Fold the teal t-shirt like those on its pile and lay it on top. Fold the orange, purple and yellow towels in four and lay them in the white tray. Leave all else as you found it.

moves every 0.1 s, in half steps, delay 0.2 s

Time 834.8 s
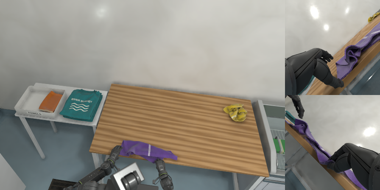C545 R539907474483567572484426565000t512531605i518544606m503541606r489538602l477540592e567884357 L470898487525577559470564429069t513502604i518420605m503420605r489420602l476419589e394871395

L491534516500512500500
L493532517500512500500
L494528510
L496526505
L496524500
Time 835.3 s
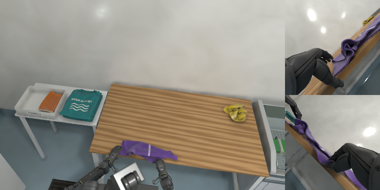C545 R539907474483567572484426565000t512531605i518544606m503541606r489538602l477540592e567884357 L469904490530577557465564432069t513502604i518420605m503420605r489420602l476419589e395872396

L498522499
L498522499
L498522499
L498524499
L498522499
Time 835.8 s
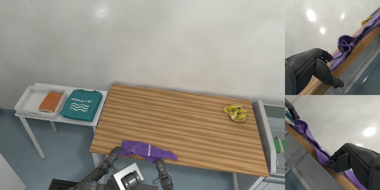C545 R539907474483567572484426565000t512531605i518544606m503541606r489538602l477540592e567884357 L469908491530577556464564432069t513502604i518420605m503420605r489420602l476419589e398874394

L496516498
hold
hold
hold
L498504499
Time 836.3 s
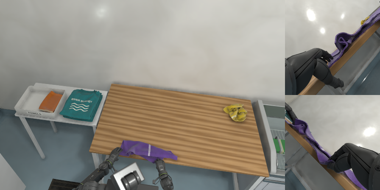C545 R539907474483567572484426565000t512531605i518544606m503541606r489538602l477540592e567884357 L469911491530577556464564432069t513502604i518420605m503420605r489420602l476419589e401876393

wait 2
L499504493503500497500
L497504486506500496500
L497506481509500495500
L496506479509500495500
L496506479509500495500
L494508478509500495500
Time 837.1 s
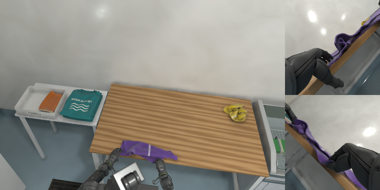C545 R539907474483567572484426565000t512531605i518544606m503541606r489538602l477540592e567884357 L469912489532575558465566434069t513502604i518420605m503420605r489420602l476419589e403878389

L496508479509500495500
L494508478509500495500
L496508479509500495500
L495508481508500497500
L495508485
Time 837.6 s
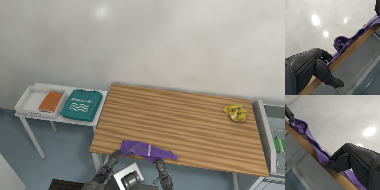C545 R539907474483567572484426565000t512531605i518544606m503541606r489538602l477540592e567884357 L469912485534570562467571438069t513502604i518420605m503420605r489420602l476419589e411883379

hold
L497504497503500499500
hold
hold
hold
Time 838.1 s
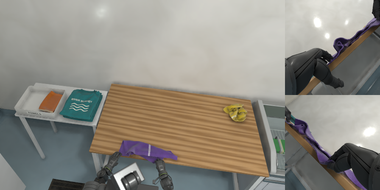C545 R539907474483567572484426565000t512531605i518544606m503541606r489538602l477540592e567884357 L468913482535567565468574441069t513502604i518420605m503420605r489420602l476419589e416884374

hold
hold
hold
L498504499
L498506499
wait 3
L499496502497500503500
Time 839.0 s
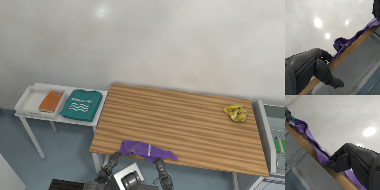C545 R539907474483567572484426565000t512531605i518544606m503541606r489538602l477540592e567884357 L468913483535567565468574441069t513502604i518420605m503420605r489420602l476419589e417885374

L500492504494500504500
L500488506491500505500
L499488508490500504500e427468556
L498492516490500504500
L500496526490500504500
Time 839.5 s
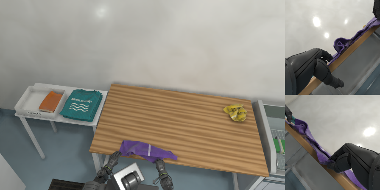C545 R539907474483567572484426565000t512531605i518544606m503541606r489538602l477540592e567884357 L469911483534569564467572439069t513502604i518420605m503420605r489420602l476419589e412883377

L501500535489500506500
L500502537489500506500
L497506527
L496508514
L498510504
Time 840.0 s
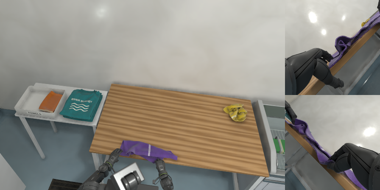C545 R539907474483567572484426565000t512531605i518544606m503541606r489538602l477540592e567884357 L469910488531575558465566434069t513502604i518420605m503420605r489420602l476419589e400876390

L500512500
L498514499
L498514499
hold
hold
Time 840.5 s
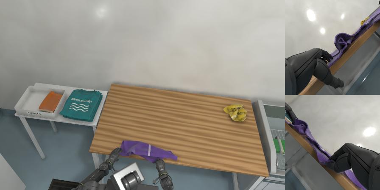C545 R539907474483567572484426565000t512531605i518544606m503541606r489538602l477540592e567884357 L469912490531577556464564432069t513502604i518420605m503420605r489420602l476419589e400876393

hold
L498506495
L496506490503500499500i500502500
L495508485505500498500m500502500
L496506483506500496500i500503501
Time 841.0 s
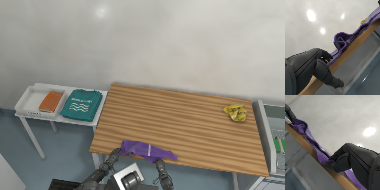C545 R539907474483567572484426565000t512531605i518544606m503541606r489538602l477540592e567884357 L469912490531576557464564433070t513502604i517419605m503418605r489420602l476419589e401876392

L497508481506500496500
L495508481m501503500
L495508481505500498500
L495508481505500498500i500503500
L497508481506500496500i500504500m500503500
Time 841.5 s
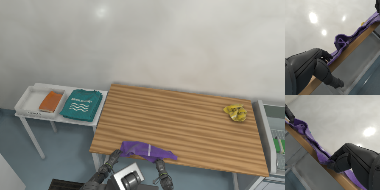C545 R539907474483567572484426565000t512531605i518544606m503541606r489538602l477540592e567884357 L469913486532574559465568435070t513502604i517419605m503419605r489420602l476419589e405880385

L497508481506500496500
L495508481506500496500m500503500
L494508482
L495508487m500503500
Li501504501
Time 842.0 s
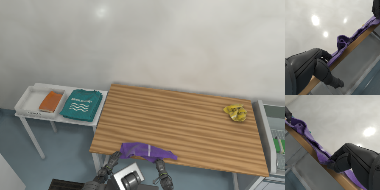C545 R539907474483567572484426565000t512531605i518544606m503541606r489538602l477540592e567884357 L468913483534570562467571438069t513502604i517420605m504420605r489420602l476419589e411883378

L497506497
Lm500504500
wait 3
L499504502500500500500t500494500i500506500m500506500r500505500l500504502
L499502502
L499500502l500504502
L499500502t500495500i500506500m500505500r500505500l501504501
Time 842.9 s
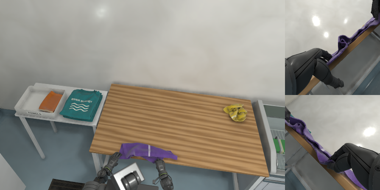C545 R539907474483567572484426565000t512531605i518544606m503541606r489538602l477540592e567884357 L468913482534570563467572439068t513501604i518420605m504420605r489420602l476419590e413884375

L500498504t500495500i500506500m500505500r500505500l501504501
L500498504t500495500i500507500m500505500r500505500l500505500
L500498504t500495500i500507500m500505500r500505500l499502499
L499498502t500496500i500506500m500505500r500505500l499500499
L499498502t500496500i500506500m500505500r500505500
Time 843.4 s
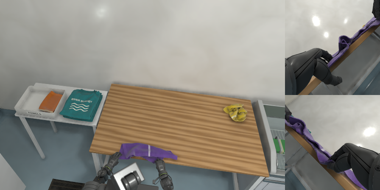C545 R539907474483567572484426565000t512531605i518544606m503541606r489538602l477540592e567884357 L469912483534570563467572439054t513492604i518425605m504426605r489428602l478429593e411883376

L499498502t500496500i500506500m500505500r500505500l500502499
L500496504t500496500i500506500m500505500r500505500l500504500
L500496504t500496500m500505500r500505500l500505500
L500496504t500496500i500505500m500505500r500505500l500505500
L500498504i500505500m500505500r500505500l500505500
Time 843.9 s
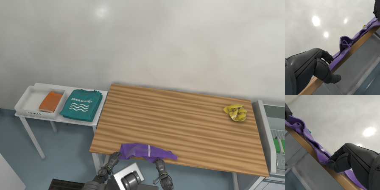C545 R539907474483567572484426565000t512531605i518544606m503541606r489538602l477540592e567884357 L469911483534570563467572438042t513487604i518432605m504432605r489435602l477432592e410882378

L501496503t500496500i500505500m500505500r500506500l500505500
L499496502t500496500i500504500m500505500r500506500l500505500
L499496502t500496500i500504500m500505500r500506500l500505500
L498498504t500496500i500504500m500505500r500506500l500505500
L500498504t500496500i500504500m500505500r500506500l500505500
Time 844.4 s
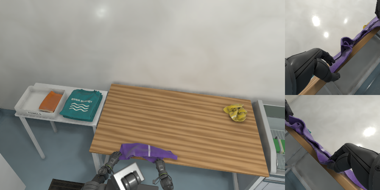C545 R539907474483567572484426565000t512531605i518544606m503541606r489538602l477540592e567884357 L469909484534570563467571438030t513481604i518439605m504439605r489443602l477439592e408882380

L500496504t500496500i500504500m499505500r500506500l500505500
L500496504t500496500i500504500m499505500r500506500l500505500
Lt500496500i500504500m500505500r500506499l500505500
L499500502t500495500i500504500m500505500r500506499l500505500
Lt500495500i500504500m500505500r500506500l500505500
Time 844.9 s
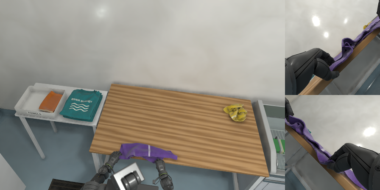C545 R539907474483567572484426565000t512531605i518544606m503541606r489538602l477540592e567884357 L470908485534570563467571438018t513476605i518444605m503446605r489451603l477447592e406881381

Lt500495500i500505500m500505500r500505500l500506500
Lt500495500i500505500m500506500r500505500l500506500
Lt500495500i500505500m500506499r501505499l501506500
Lt499495500i500505500m500507499l501505500
Lt499494500i500506500m500508499
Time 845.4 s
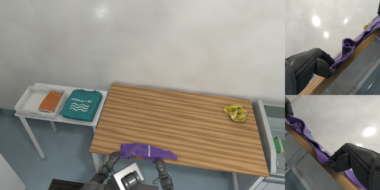C545 R539907474483567572484426565000t512531605i518544606m503541606r489538602l477540592e567884357 L470907485534570563467572438006t513470605i518450605m503452606r489459603l476455592e406880382

Lt500493500i499507500m501502499
Lt500494499i499508498
Li499506498m501505498r500501500
Lt501481494i499512496m500511497
Lt503468487i498517493m501514495
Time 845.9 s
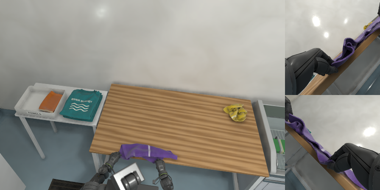C545 R539907473483567572484426565000t512531605i518544606m503541606r489538602l477540592e567884357 L470907485534570563467572439001t513467606i518454607m503453607r490461602l477460592e406880382

Lt504460480i498521490m501515493
Lt504461479i497522489m501515492
hold
Lt504462480
hold
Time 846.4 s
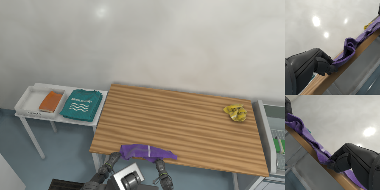C545 R539907473483567572484426565000t512531605i518544606m503541606r489538602l477540592e567884357 L470907485534570563467572439000t514465606i519454607m506455608r490462602l477460592e406880382

L497508501
R498494504 L497498503
R500484504498500499500 L496488505497500501500
R502474505496500498500 L494478508e452468552
R502468505494500498500 L494470508495500502500e447460560
R502466505494500498500 L495468507495500502500e449458561
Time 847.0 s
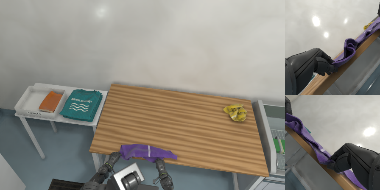C545 R539906474483567572484426566000t512531605i518544606m503540606r489538602l477540592e567884357 L470906486534570563467571438000t513465606i518454607m504455608r490462602l477460592e404880383

R505466504494500498500 L494468504495500502500
R505466504494500500500 L493468506495500502500
R504466506494500500500 L493468506495500502500
R503462508491498501500 L492462508491502501500
R507454509488496502500 L492456510488504502500
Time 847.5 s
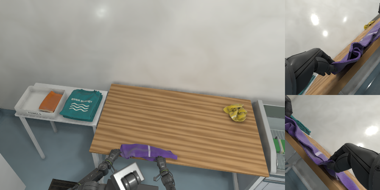C545 R541899475484571569483429569000t512531605i518544606m503540606r489538602l477540592e573882359 L469899487532573560466569436000t513465606i518454607m504455608r490462602l477460592e394872392

R509448510485496505500 L490450513485504500500
R510444513482494506500 L489446515485506500500
R510442513482494506500 L488444512483506499500
R510444513482494506500 L488444512484506498500
R511444511482494506500 L488444512484506498500
